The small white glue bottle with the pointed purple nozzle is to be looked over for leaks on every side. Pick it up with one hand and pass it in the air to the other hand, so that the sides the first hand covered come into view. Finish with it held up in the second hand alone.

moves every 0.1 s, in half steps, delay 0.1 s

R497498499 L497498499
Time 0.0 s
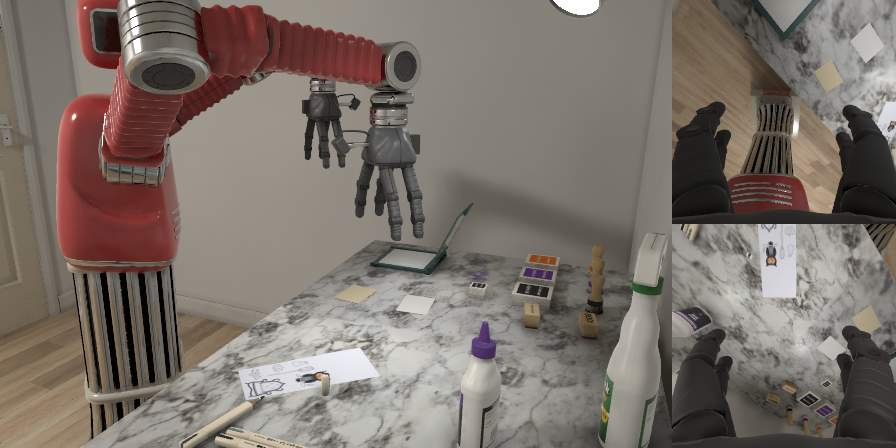C515 R522554455500600500468500595126t518426647i518574647m482574647r482426647e451488416 L495543557500600500533500405126t518574647i518426647m482426647r482574647e445486622

R498496496499502498500t500504500i500496500m500496500r500504500
R499496489500506496500t500507500i500493500m500493500r500507500
R500496478499512494500t500510500i500491500m500491500r500509500 L500496500
R501496466500516491500t500510500i500490500m500490500r500510500
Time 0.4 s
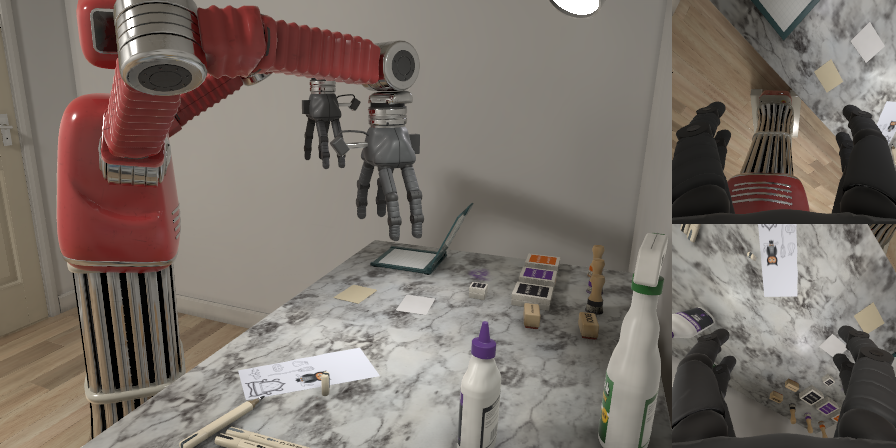C515 R522554453503600499472501596116t518434647i518566647m482566647r482434647e449489414 L495543557500600500533500405126t518574647i518426647m482426647r482574647e445486622

R502494454498522487500t500508500i500491500m500491500r500509500
R503494443496528484500t500506500i500496500m500496500r500504500
R504494436497532481500t500500499i500501500m500501500r500499500
R506496435496532479500t500501501i500489501m500489501r500511501
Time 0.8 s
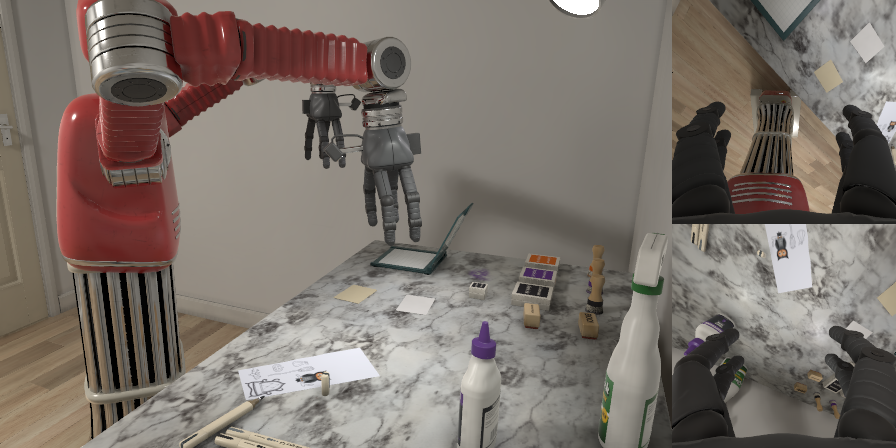C515 R524553441514599497492504600101t518442647i518559647m482559647r482441647e441493408 L495543557500600500533500405126t518574647i518426647m482426647r482574647e445486622

R506498435496532479500t500497500i500499500m500499500r500501500
R506500435497534481500t500501500i500500499m500500499r500500499
R506500435497534481500t500507500i500493500m500493500r500506500
R508502436496534479500t500516501i500479500m500479500r500521500
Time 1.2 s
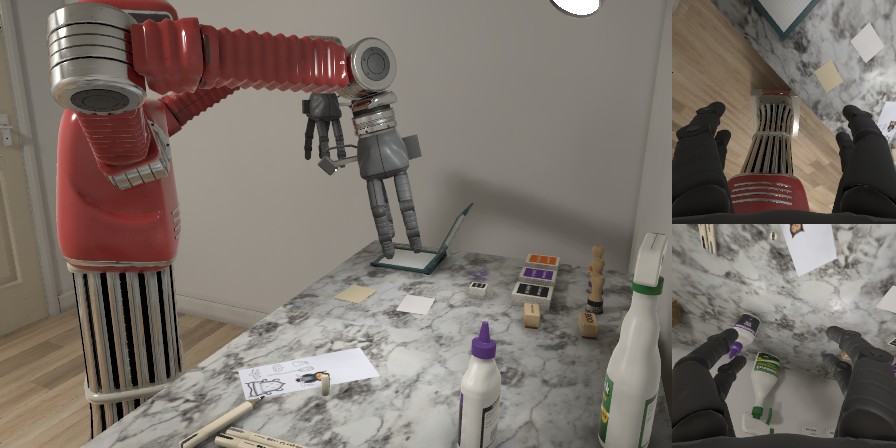C515 R525554427527596490518506598095t518444647i518555647m482555647r482445647e432493405 L495543557500600500533500405126t518574647i518426647m482426647r482574647e445486622

R511506437495534480500t500502500i500499500m500499500r500501500
R510512439496532482500t500494499i500510499m500510499r500491499
R513516445498530483500r500487499
R513520454498528483500
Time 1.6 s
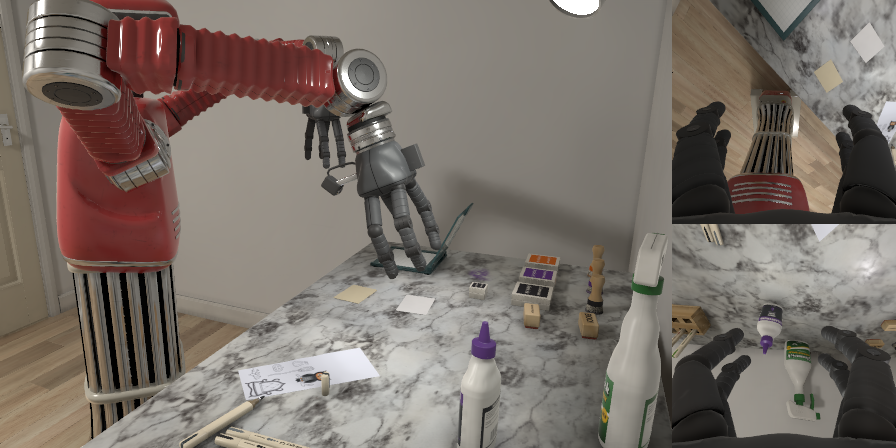C515 R528556413536591480542503591094t518444647i518555647m482555647r482446647e428492405 L495543557500600500533500405126t518574647i518426647m482426647r482574647e445486622

R513520462497524486500
R512520474496518488500
R510518484498514492500
R505514491499510494500
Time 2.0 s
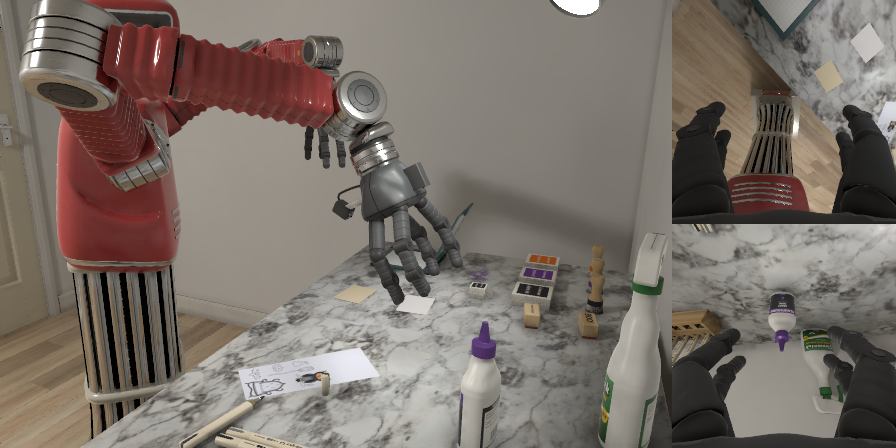C515 R531561407540587473555501583097t518443647i518557647m482557647r482444647e429493404 L495543557500600500533500405126t518574647i518426647m482426647r482574647e445486622

R503506496
hold
hold
hold
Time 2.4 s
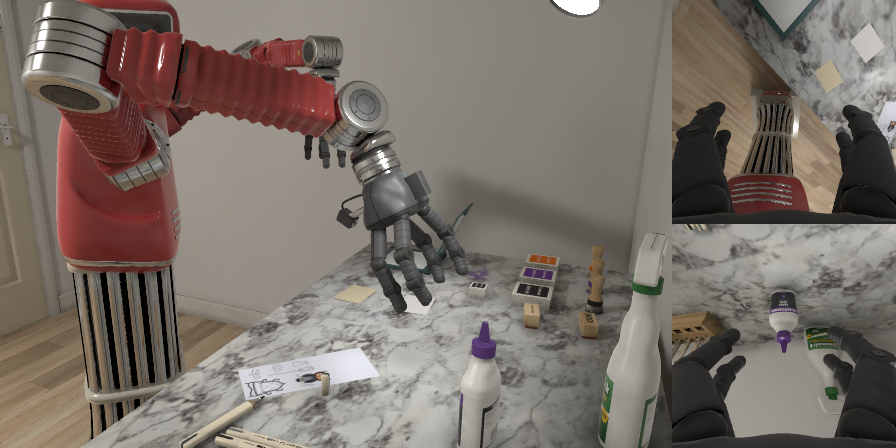C515 R532562406541587472557500582097t518443647i518557647m482557647r482444647e429493404 L495543557500600500533500405126t518574647i518426647m482426647r482574647e445486622

hold
R497496499
R497494499
hold
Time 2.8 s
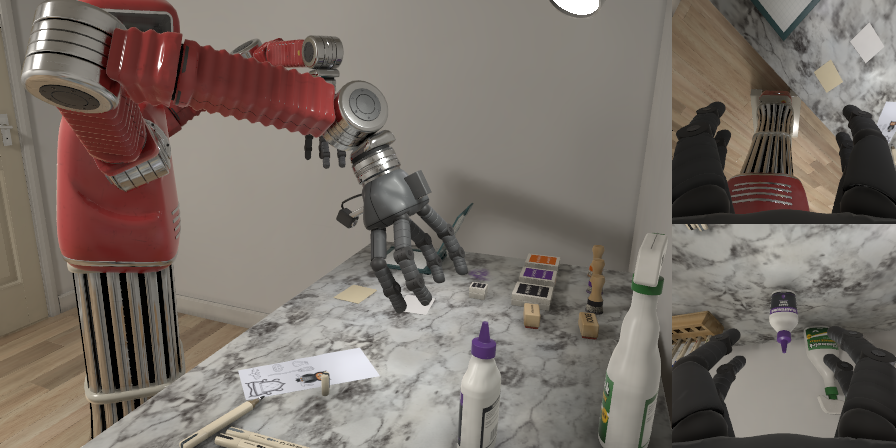C515 R531562406541587472557500582097t518443647i518557647m482557647r482444647e429493404 L495543557500600500533500405126t518574647i518426647m482426647r482574647e445486622

R497496499500502500500
hold
hold
R502504499
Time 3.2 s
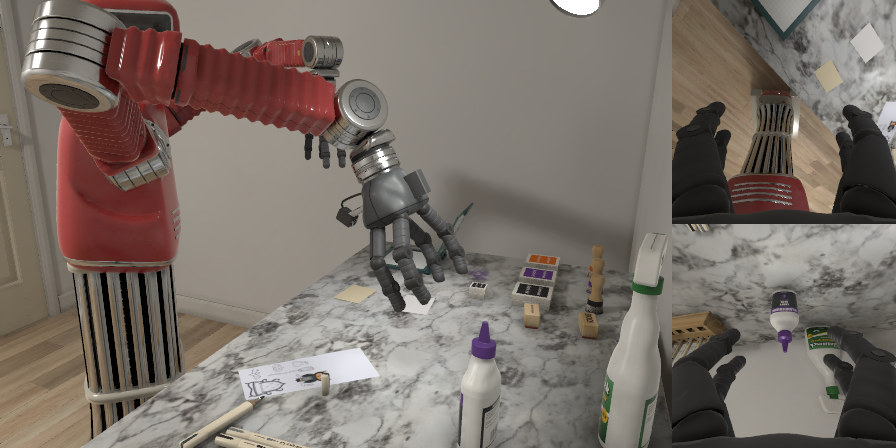C515 R531562406541587471558500582097t518443647i518557647m482557647r482444647e429493404 L495543557500600500533500405126t518574647i518426647m482426647r482574647e445486622

R506514495
R513528491
R520538486
R526552480
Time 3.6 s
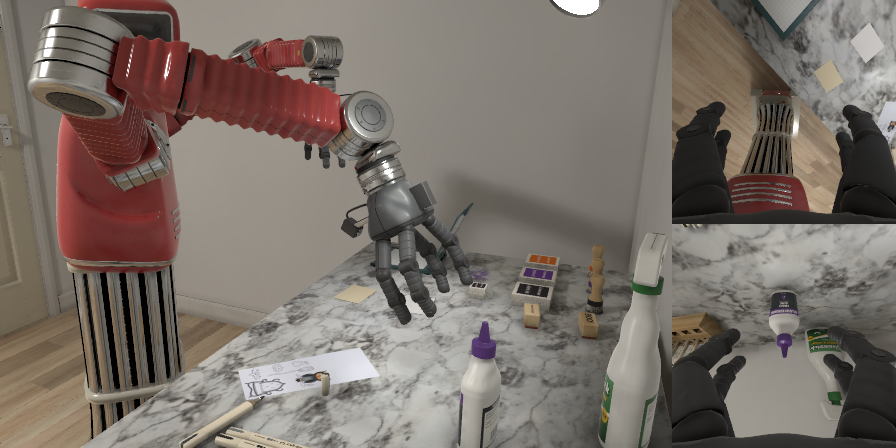C515 R534568404541587471558500582097t518443647i518557647m482557647r482444647e433496404 L495543557500600500533500405126t518574647i518426647m482426647r482574647e445486622

R530564479t500503500i500498500m500498500r500502500
R530564479t500507500i500495500m500495500r500505500
R530562479t500506500i500495500m500495500
R527552482t500503500i500495500m500495500r500505500
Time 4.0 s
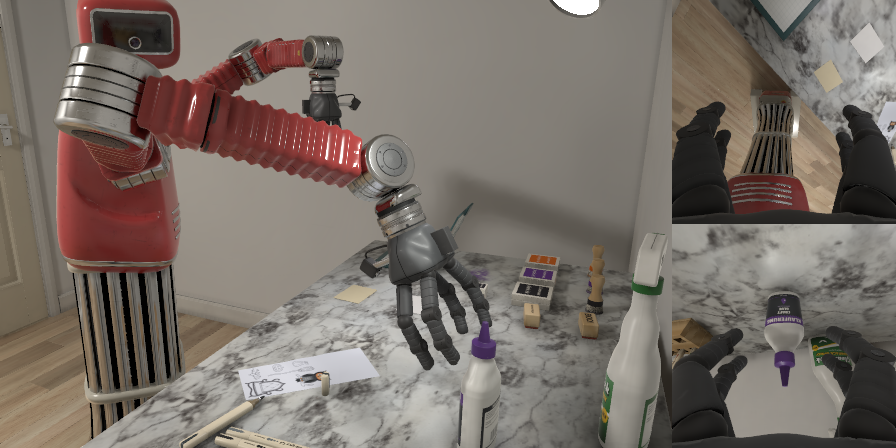C515 R541582400540587471557500582088t518449647i518553646m482553646r482447647e440507402 L495543557500600500533500405126t518574647i518426647m482426647r482574647e445486622

R522544485i500495500m500495500r500505500
R516534488i500495500m500495500r500505500
R511526490t500502500r500503500
R507518492t500503500
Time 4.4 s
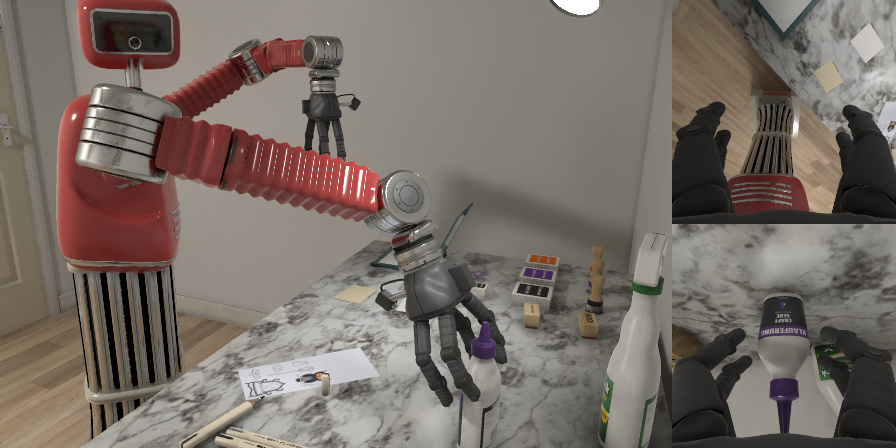C515 R545591397541587471557500582082t518450647i518548646m482548646r482452647e443516401 L495543557500600500533500405126t518574647i518426647m482426647r482574647e445486622

R504510496t500502500i500496500m500496500r500504500
Rt500506500i500489500m500489500r500512500
R500498500t500501500i500501500m500501500r500499500
Ri500499500m500499500r500499500
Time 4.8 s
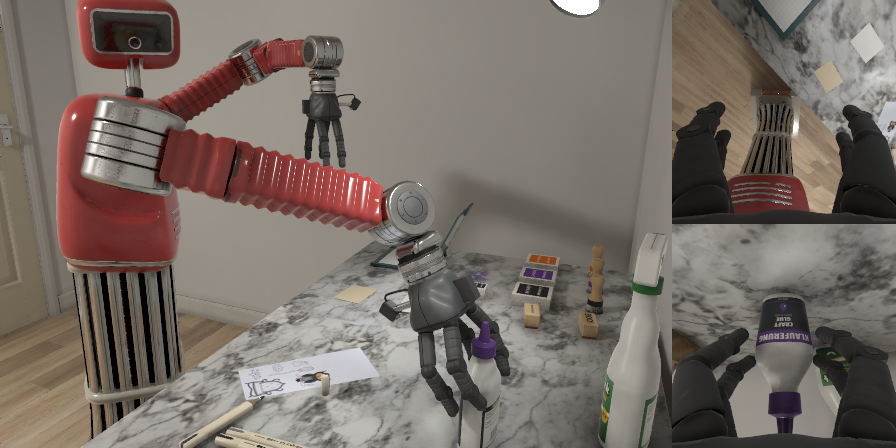C515 R546592396541587471557500582071t518455647i518541647m482541647r482459647e444518401 L495543557500600500533500405126t518574647i518426647m482426647r482574647e445486622

Rt500502500i500498500m500498500r500501500
Rt500505500i500495500m500495500r500505500
Rt500505500i500495500m500495500r500505500
Rt500505500i500495500m500495500r500505500
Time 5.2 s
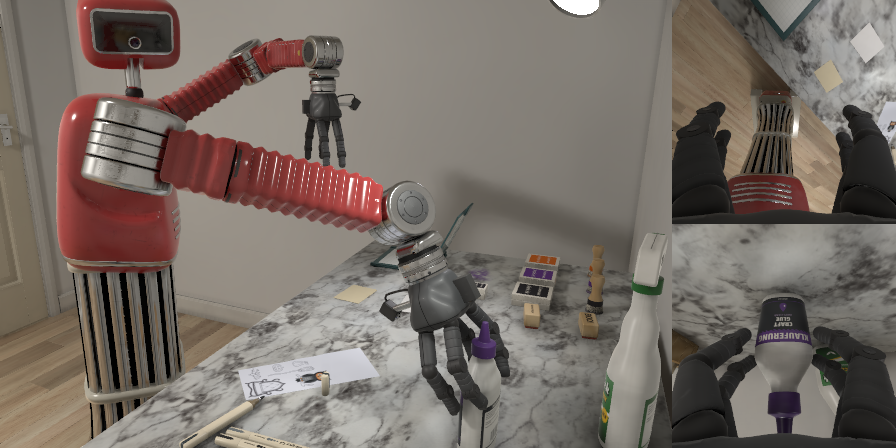C515 R546592396541587471558500582065t518458647i518539647m482539647r482460647e444518401 L495543557500600500533500405126t518574647i518426647m482426647r482574647e445486622

Rt500505500i500495500m500495500r500505500
Rt500505500i500495500m500495500r500505500
Rt500505500i500495500m500495500r500505500
Rt500505500i500495500m500499500r500501500
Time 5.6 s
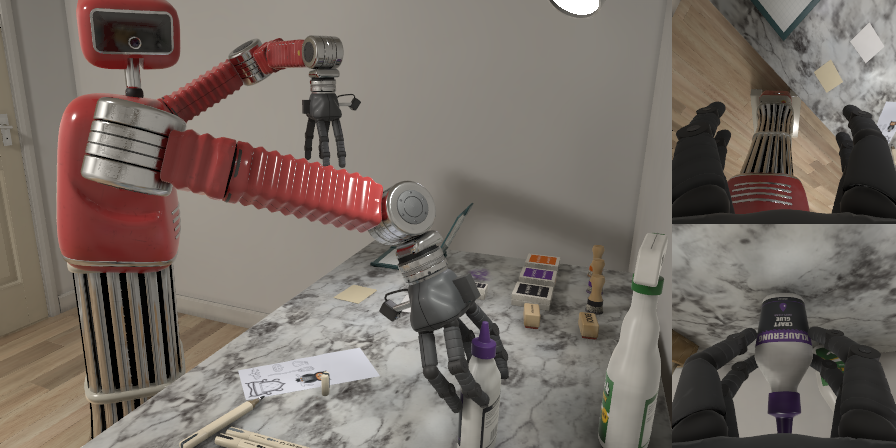C515 R546592396541587471558500582054t518464647i518534647m482535647r482465647e444518401 L495543557500600500533500405126t518574647i518426647m482426647r482574647e445486622

Rt500505500i500499500
Rt500501500i500499500m500499500r500502500
Rt500505499i500491498m500490498r500510498
Rt500511498i500482496m500482496r500518496
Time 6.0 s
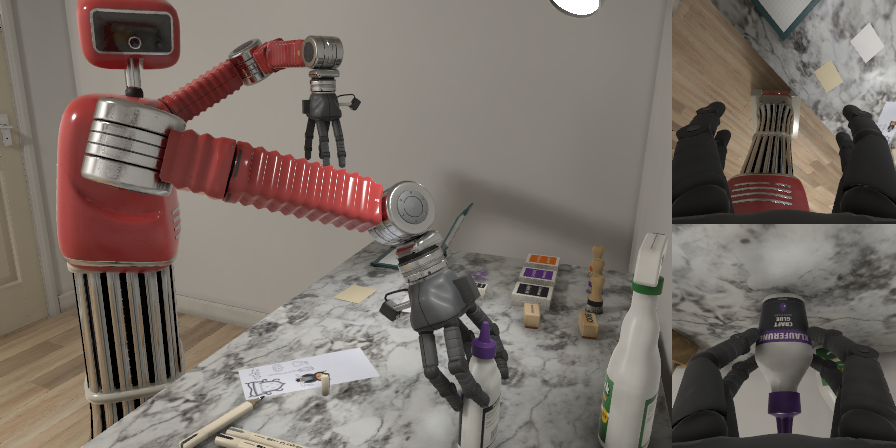C515 R546592396541587471558500582051t518466647i518533647m482534647r482465647e444518401 L495543557500600500533500405126t518574647i518426647m482426647r482574647e445486622

Rt500514496i500478494m500477494r500522494
Rm500479495
Rt500512497i500482495r500522495
hold
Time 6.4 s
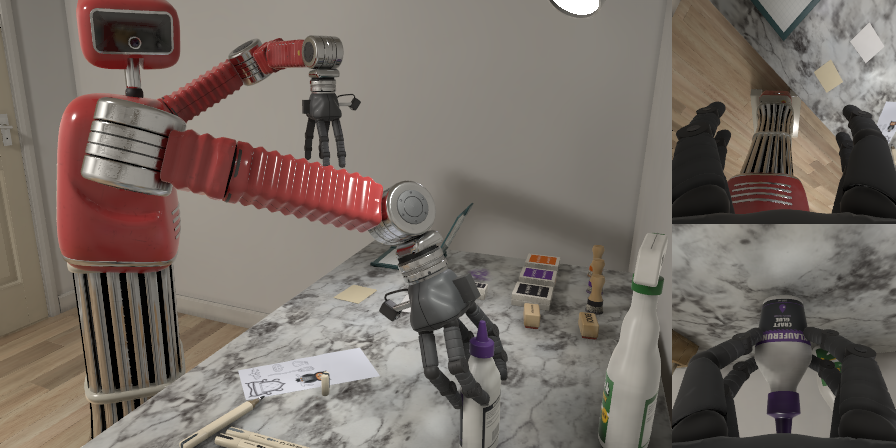C515 R546592396541587471558500582043t519470646i518529646m482532646r482466646e444518401 L495543557500600500533500405126t518574647i518426647m482426647r482574647e445486622

Rr500521495
Rt499510498m500479495
Lt500498500i500502500m500502500r500498500
R499490498 L501498497496498502500t500495500i500505500m500505500r500495500
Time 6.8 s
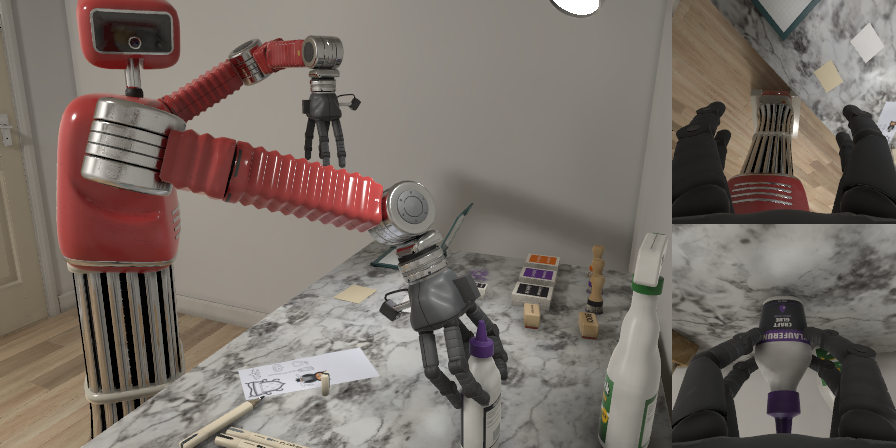C515 R546592396541587471558500582043t519470646i518529646m482532646r482466646e444518401 L495543557500600500533500405126t518573647i518427647m482427647r482573647e445486622

R500482500 L502500495493496504500t500492500i500508500m500508500r500492500
R499468503 L506500490489492505500t500490500i500510500m500510500r500490500
R497454504 L509502487485488510500t500490500i500510500m500510500r500490500
R496440506 L512504483479484512500t500492500i500510500m500510500r500490500
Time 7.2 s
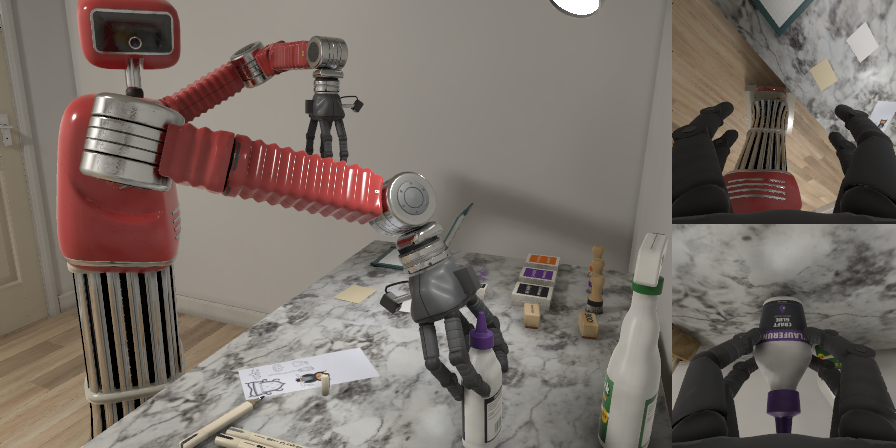C515 R546587397541587471558500582042t519470646i518529646m482532646r482466646e443515401 L496544555495600492538494408107t518561647i518438647m482438647r482562647e447489623

R495432512500498500500 L514506479478482513500t500495500i500510500m500510500r500490500
R493424521500494500500 L516506479474480515500t500495500i500511500m500511500r500489500
R492422529500492500500 L515506477472480516500t500494500i500504500m500504500r500496500
R488424539499488498500 L518506478471480514500t500493500i500504500m500504500r500496500
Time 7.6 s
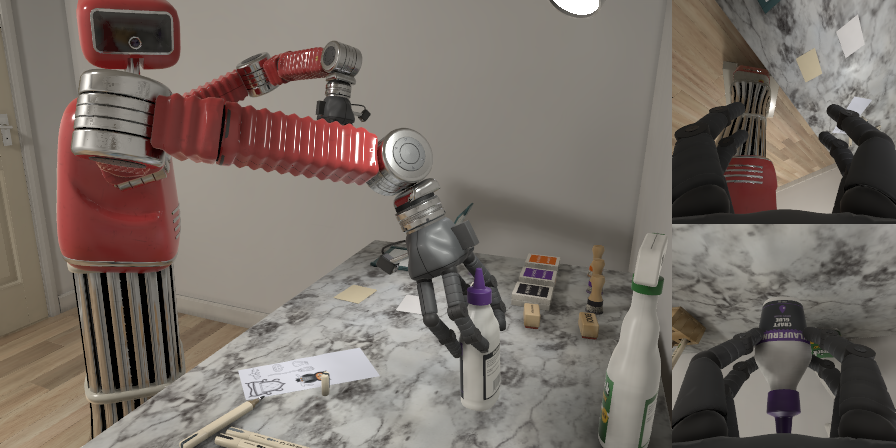C515 R545574400541587472555500583042t519470646i518529646m482532646r482466646e441510402 L499545550487596475550484415089t518555647i518449647m482449647r482551647e449494623

R486432547500484500500 L518506478473480513500t500501500i500505500m500505500r500495500
R484436557500482500500 L517506476472480516500t500493501i500519499m500519499r500481499
R483448564500482500500 L515506477474480515500t500501500i500501500m500501500r500499500
R481456570500482500500 L515508477474480515500t500497499i500495500m500495500r500505500
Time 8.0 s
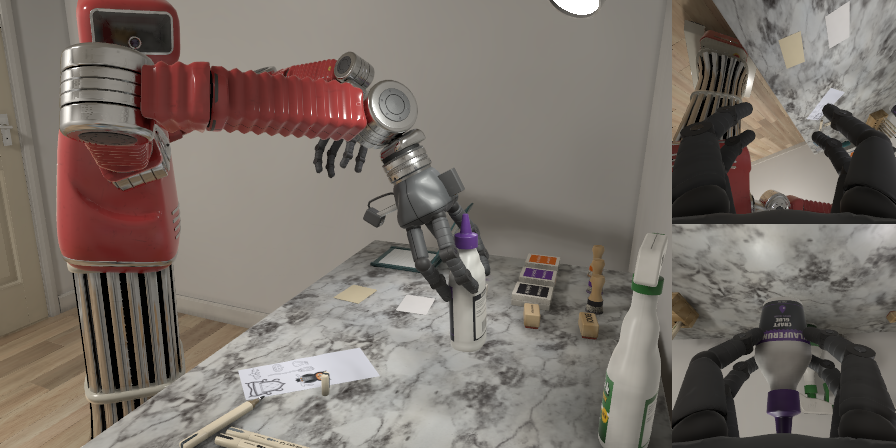C515 R542560413545587478544500590042t519470646i518529646m482532646r482466646e437502403 L504547544481586452566475430072t518549648i518461647m482461647r482539647e453505625

R481464574502482499500 L515508477472480516500
R478472578502482499500 L517508476471480514500
R478478578500482500500 L515508477471480514500
R478480578500482500500 L515506477472480516500
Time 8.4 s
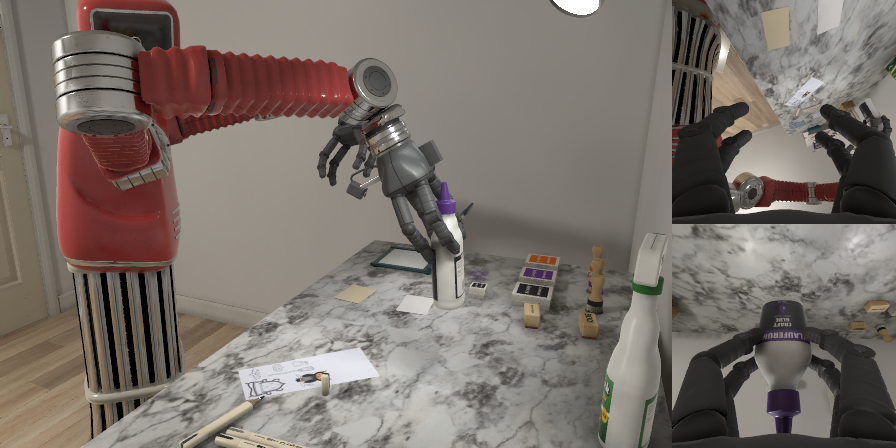C515 R538554430548586484531500595042t519470646i518529646m482532646r482466646e436500403 L508549538481571433579471446080t518548646i518452647m482452647r482548647e454514628

R479482580500482500500 L515508477474480515500
R479482580500482500500 L514508475474480515500
R480482577500482500500 L514506475474480515500
R479482580502482499500 L514508475472480516500
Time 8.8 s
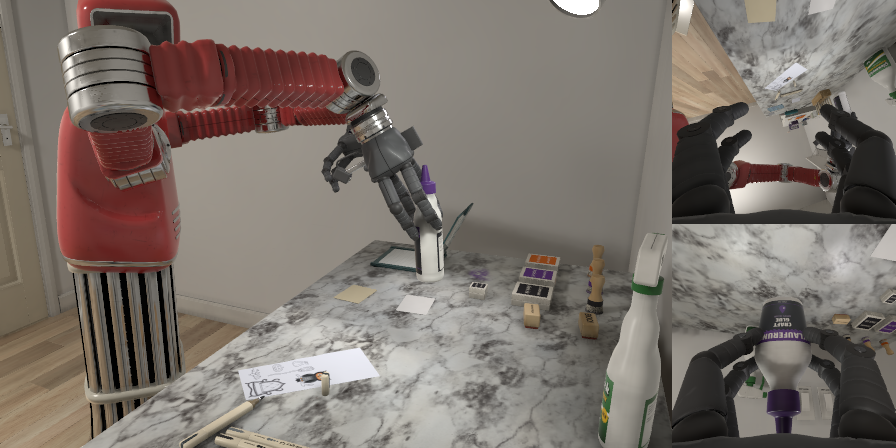C515 R534551448549586490518501598042t519470646i518529646m482532646r482466646e439499405 L511551532484554418589472465080t518548646i518452647m482452647r482548647e455524630

R479482580502482499500 L514508475471480514500
R479482580500482500500 L515508477472478516500
R478480578500482500500 L513508478474480515500
R478480578502480499500 L513508476474480515500
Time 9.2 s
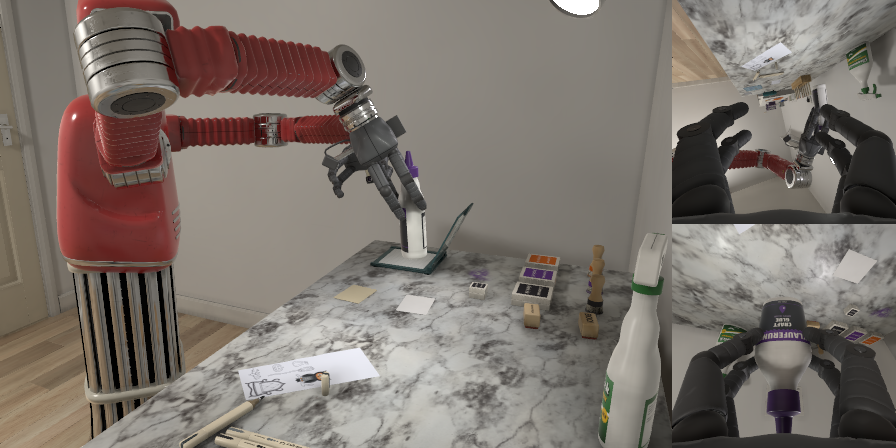C515 R531548465550586497505501600042t519470646i518529646m482532646r482466646e443493409 L515553527492535407596478484080t518548646i518452647m482452647r482548647e455535632

R480482577503482501500 L514508473472480516500
R482482571501484502500 L514508473473480513500e494550501
R482482567500484500500 L514508473473480513500
R484484557502486499500 L512506479476482514500
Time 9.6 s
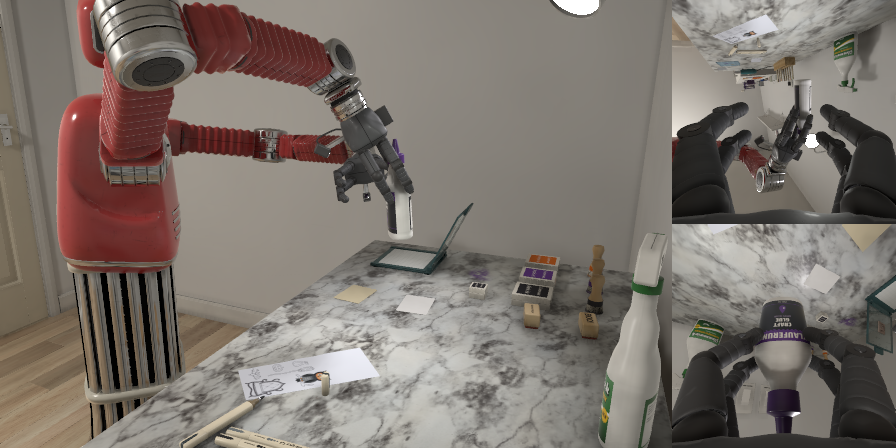C515 R527545482550587503492501600042t519470646i518529646m482532646r482466646e447485415 L519554521504515401599488502080t518548646i518452647m482452647r482548647e453546631

R486488547502488499500 L510506479479484512500
R488488539 L507504483482486509500
R489490532500494500500 L506502486486490507500
R493490521 L505500491489492505500
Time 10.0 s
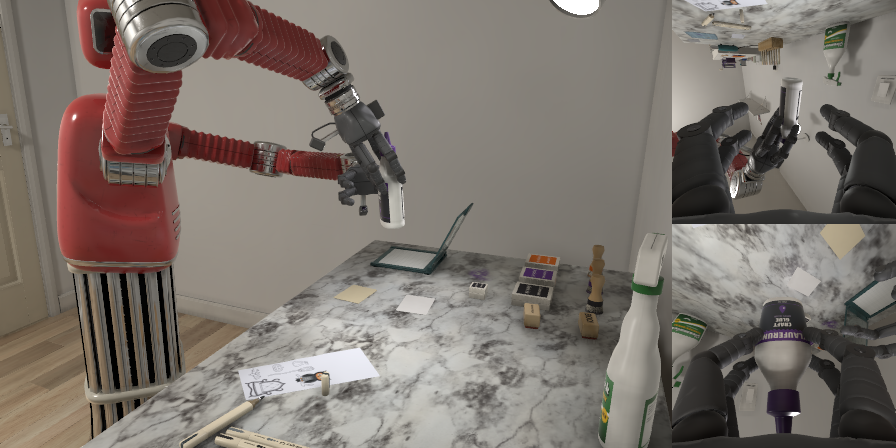C515 R525543491550587507486500599042t519470646i518529646m482532646r482466646e449480420 L521555517513503401599498513080t518548646i518452647m482452647r482548647e452555630

R495494513502496499500 L501500493493494504500
R496494506 L498500496
hold
hold
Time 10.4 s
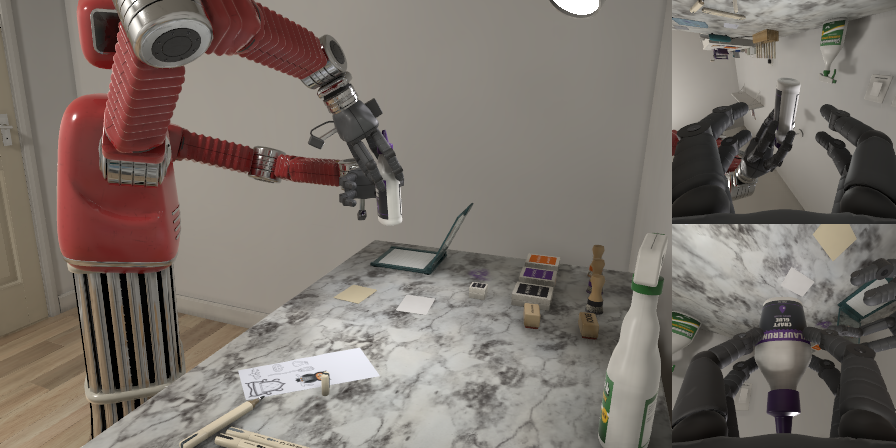C515 R525543493550586508484500599042t519470646i518529646m482532646r482466646e449479421 L522556516516500401599500516080t518548646i518452647m482452647r482548647e451557629

hold
hold
hold
L496494500
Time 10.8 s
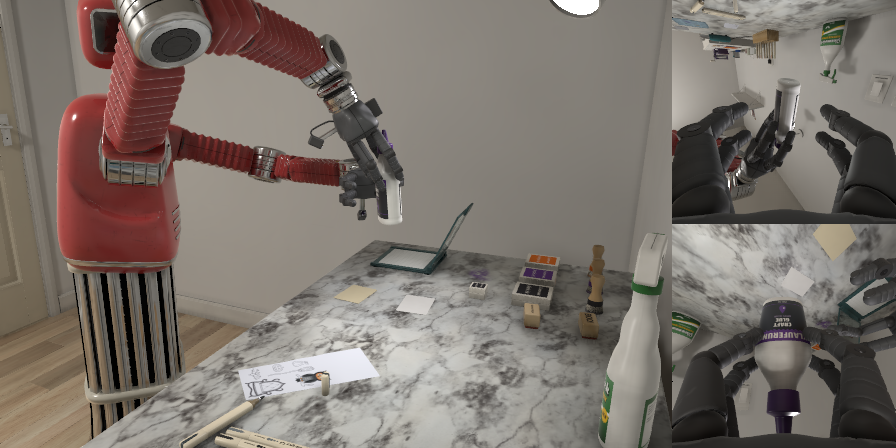C515 R525543493550586508484500599042t519470646i518529646m482532646r482466646e449480421 L522556516516500401599500516080t518548646i518452647m482452647r482548647e451557629

Ri501483496m501479495r501521496
Rt499509498i501483496m501479495r501521496 L497494499
Ri501483495m501479494r501521495
Ri501484496m501480495r501521495
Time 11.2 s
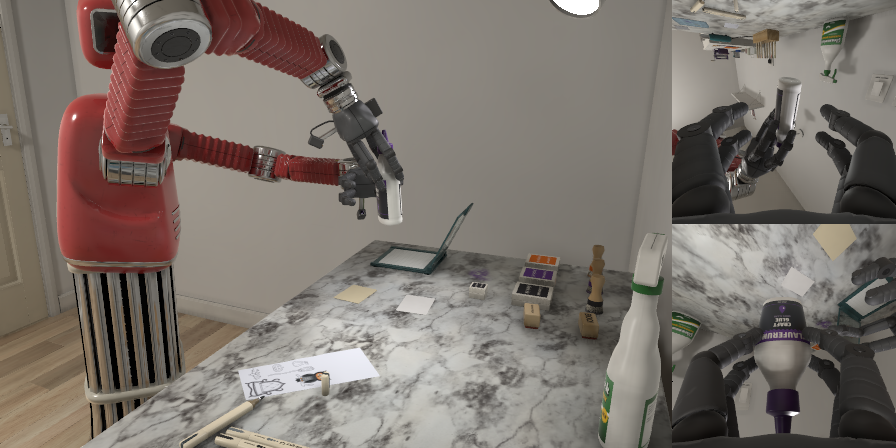C515 R525543493550586508484500599042t519470646i518528646m482531646r482466647e449480421 L522555516516500401599500516080t518548646i518452647m482452647r482548647e451557630

Ri501484496m501480495r501521495 L499498498t500497500i500501500m500501500r500499500
Ri501484496m501480495r501521495 L502498490t500494500i500505500m500505500r500495500
Ri501484496m501480495r501521495 L507496479501502497500t500491500i500508500m500508500r500492500
Ri501484496m501480495r501521495 L512494461503502496500t500490500i500511500m500511500r500489500
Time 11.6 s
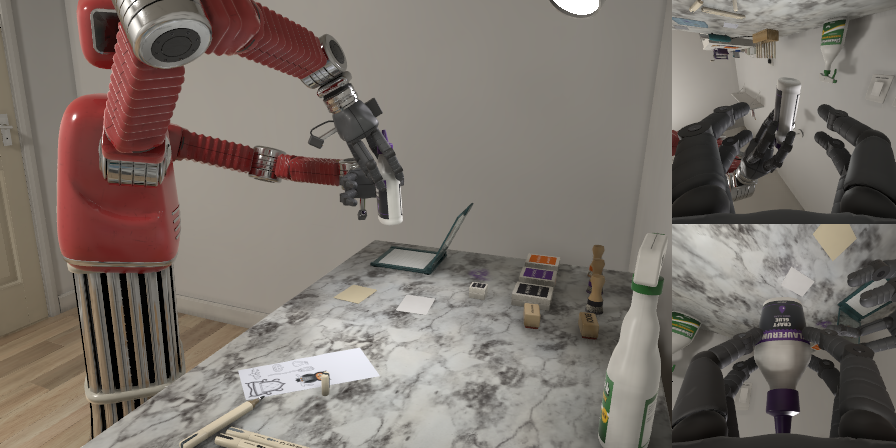C515 R525543493550586508484500599042t519470646i518528646m482531646r482466646e449480421 L523555514515500401599499515070t518542646i518456647m482456647r482544647e452557627

Ri501484496m501480495r501521495 L517494445504502494500t500496500i500505500m500505500r500495500
Ri501484495m501480495r501521495 L517498436504502494500t500496500i500505500m500505500r500495500
Ri501484495m501480495r501521495 L513498436504502494500t500499500i500502500m500502500r500498500
Ri501484495m501480495r501521495 L506498445502502495500t500494500i500509499m500509499r500491499
